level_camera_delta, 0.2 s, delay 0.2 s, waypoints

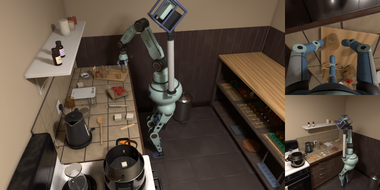R -214 1033 2004, -1 100 0, -56 0 -83, 56, tips 0 -36 147, 31 18 147, -31 18 147. Base. Camera 2034, -1 57 82, 100 2 0

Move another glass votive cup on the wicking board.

R500510500500500499501t500500500i500501500m500500500 B500500500
